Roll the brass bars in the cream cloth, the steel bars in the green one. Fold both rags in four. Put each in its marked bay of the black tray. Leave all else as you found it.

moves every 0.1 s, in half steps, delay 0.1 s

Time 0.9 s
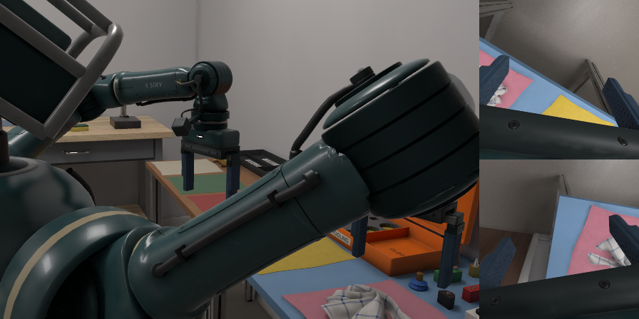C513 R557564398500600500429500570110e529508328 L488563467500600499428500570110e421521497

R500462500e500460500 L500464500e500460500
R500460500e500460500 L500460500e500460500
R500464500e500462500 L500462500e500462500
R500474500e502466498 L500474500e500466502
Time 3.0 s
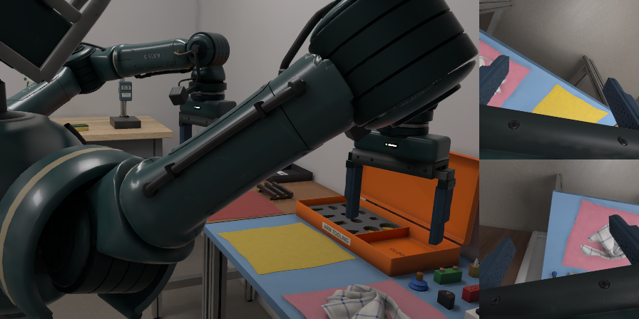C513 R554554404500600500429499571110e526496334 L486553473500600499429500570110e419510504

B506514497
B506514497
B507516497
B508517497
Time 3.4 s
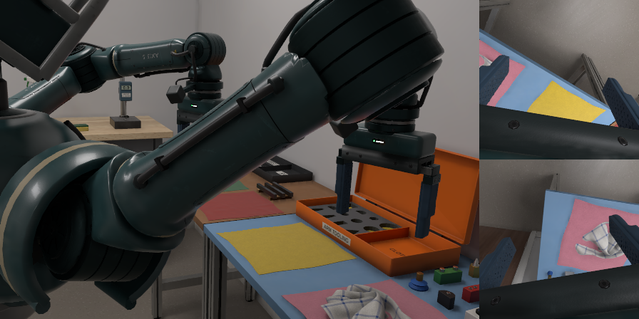C513 R551554409500600500430499571110e523496340 L484553479500600499430500571110e418510511

B508518496
B508519496
B508521496
B509522496
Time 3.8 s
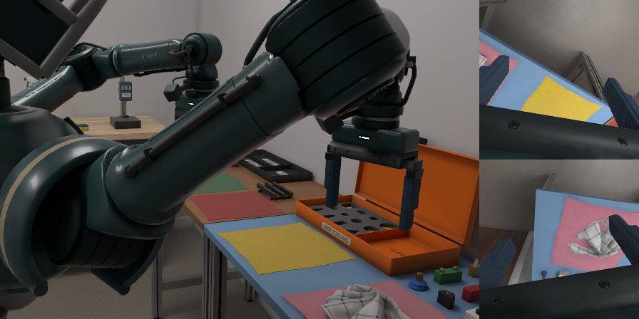C513 R549554415500600500431499572110e520496346 L482553486500600499430500572110e416510517

B510522496
B510523496
B511525495
B511525495
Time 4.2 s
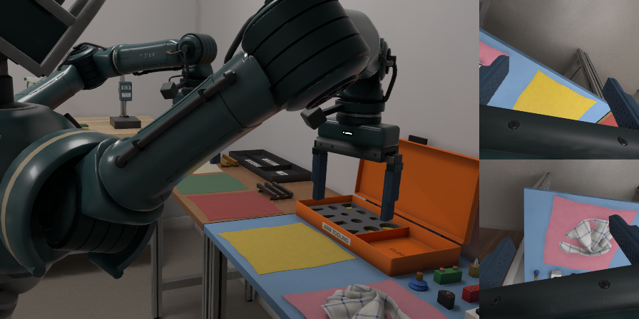C513 R544554425500600500432499573110e514496357 L479553497500600499432500573110e413510530

B511526495
B511527495
B512529495
B513529495
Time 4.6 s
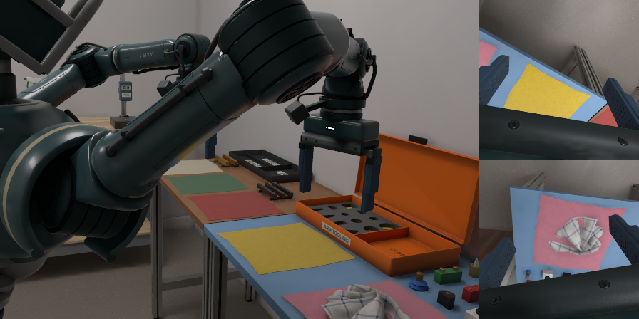C513 R540554435500600500433500574110e508496368 L475553508500600499433500574110e411510543

B513530494
B513530494
B513531494
B514532494
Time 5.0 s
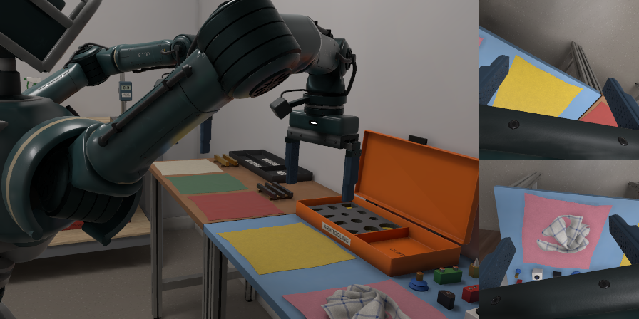C513 R535554447500600500434499575110e502496380 L472553521500600499434500575110e408510557

B514533494
B515534494
B515535493
B515535493
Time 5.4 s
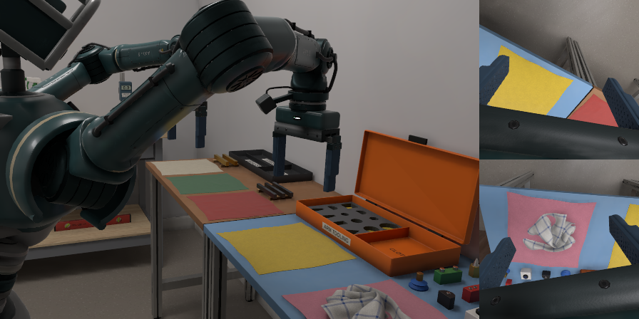C513 R530554460500600500436500577110e496496394 L469553536500600499436500577110e405510572

B515535493
B516535493
B516536493
B516537493
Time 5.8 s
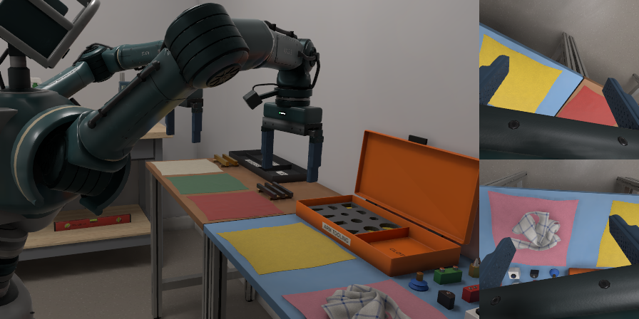C513 R525554474500600500437500578110e490496408 L465553551500600499437500578110e403510589

B516538493
B516538493
B516538493
B517539493
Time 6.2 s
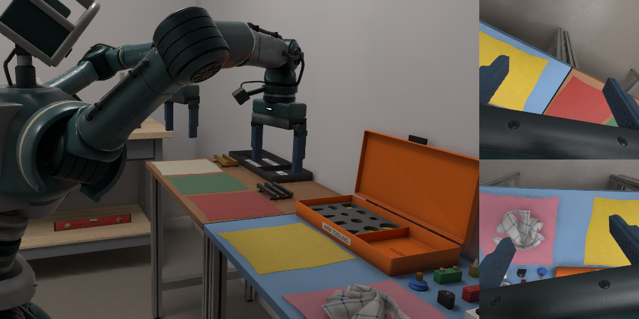C513 R520554489500600500439500579110e483496424 L462553567500600499439500579110e400510606

B517539493
B517540492
B517540492
B518540492
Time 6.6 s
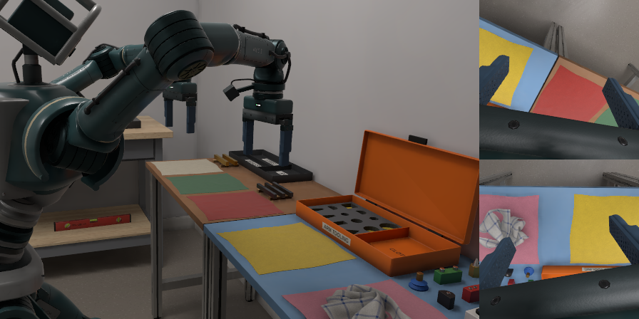C513 R515554504500600500441499581110e477496440 L459553584500600499441500581110e398510625

B518540493
B517540493
B517541492
B517540492
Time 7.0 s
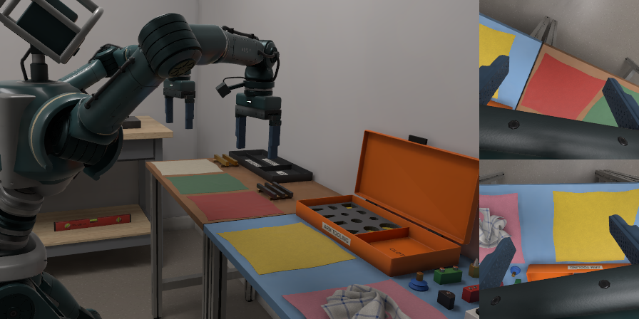C513 R511554521500600500443500582110e471496457 L456553601500600499443500582110e397510643

B518541492
B518540493
B518540493
B517540492
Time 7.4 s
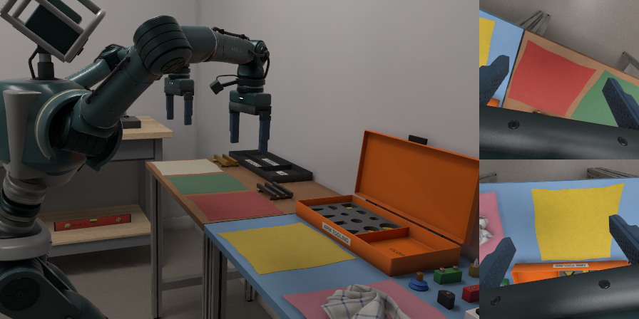C513 R507554537500600500445500583110e466496475 L454553619500600499445500583110e395510662

B517540492
B517541492
B517540493
B517539493
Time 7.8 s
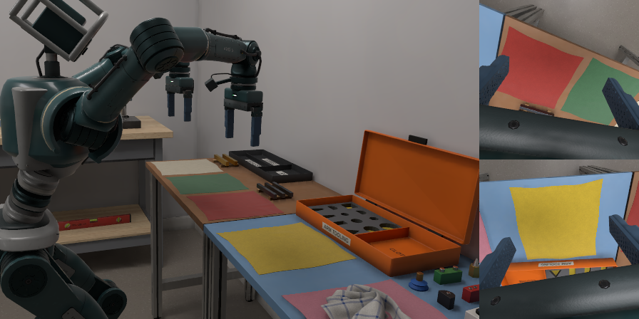C513 R503554553500600500447500585110e460496492 L452553636500600499447500585110e395510681

B517539493
B517539492
B517538492
B516537493
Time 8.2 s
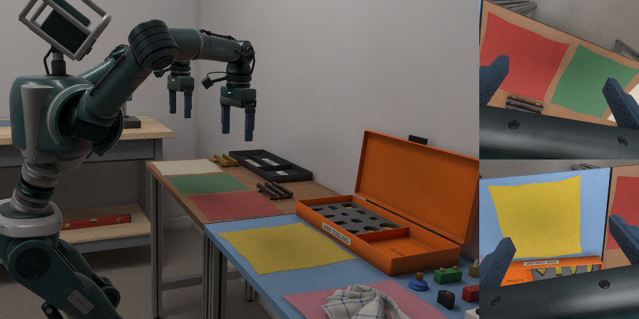C513 R500554569500600500449500586110e456496508 L451553653500600499449500586110e395510699

B516538493
B516538493
B516537493
B516537493
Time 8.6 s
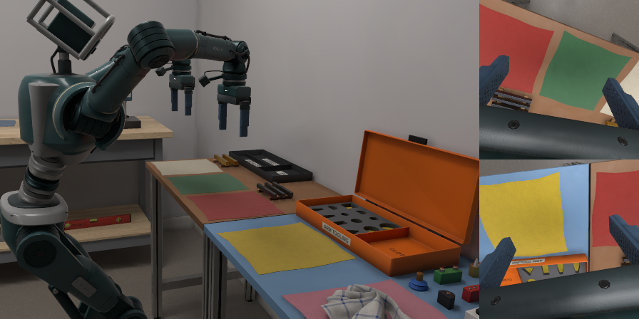C513 R497554584500600500451500587110e451496525 L450553669500600499451500587110e394510717

B516536493
B516535493
B515535493
B514534494
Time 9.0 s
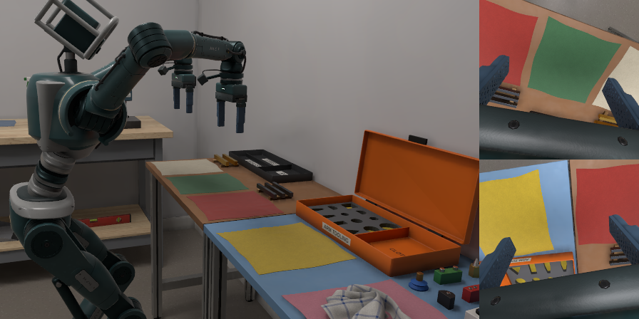C513 R495554598500600500453500588110e448496540 L450553684500600499453500588110e395510733

B514533494
B514533494
B514532494
B514531494
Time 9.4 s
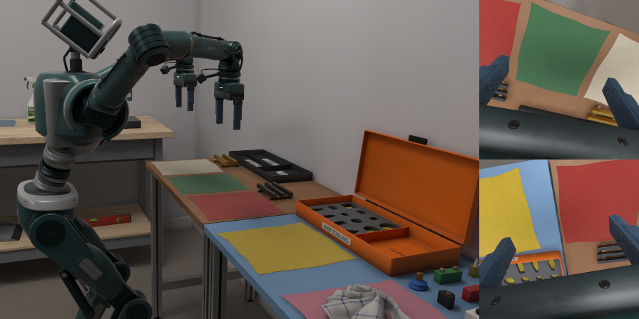C513 R493554612500600500454500589110e445496554 L449553699500600499454500589110e396510749

B513530494
B512529495
B512528495
B512527495
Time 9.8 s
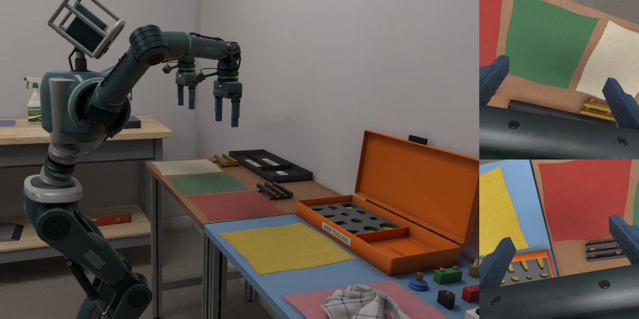C513 R491554622500600500456500590110e443496564 L449553710500600499456500590110e396510759

B512527495
B511526495
B511525495
B510524495
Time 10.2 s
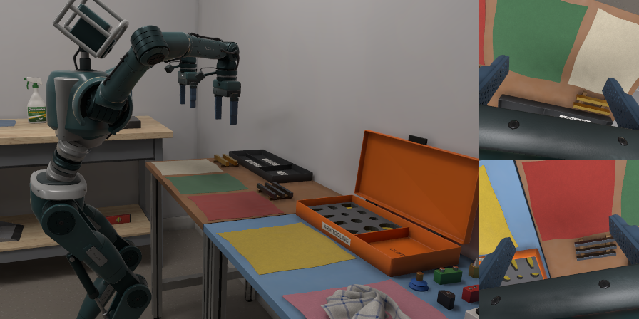C513 R490554634500600500457500590110e441496579 L450553723500600499457500590110e398510775

B510523495
B509521496
B509520497
B508520497
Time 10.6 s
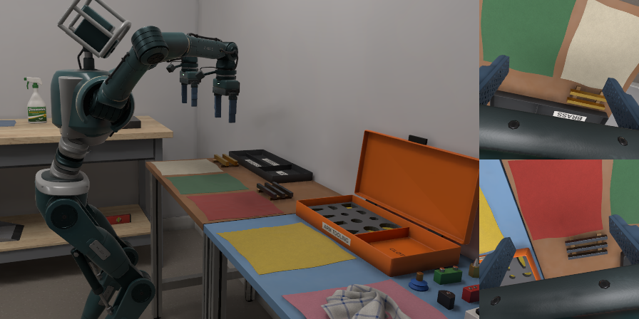C513 R490554643500600500458500591110e439496588 L450553732500600499458500591110e399510785

B508519496
B508518496
B507516497
B506515497
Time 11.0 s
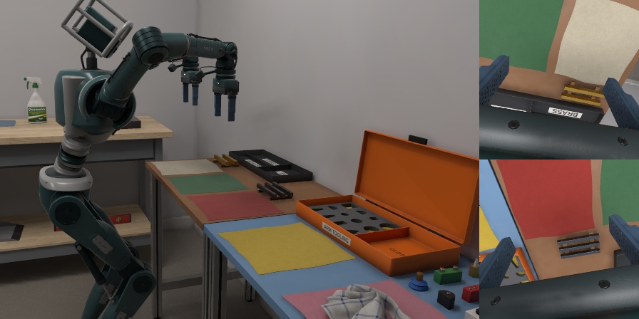C513 R489554651500600500459500591110e438496596 L451553740499600499459500591110e400510793

B506514497
B506513498
B505512498
B504511498
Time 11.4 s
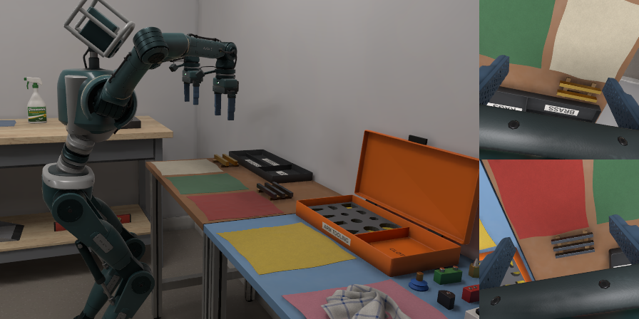C513 R489554656500600500460500592110e437496602 L451553746499600499460500592110e400510799

B504509498
B504508498
B503507499
B502506499
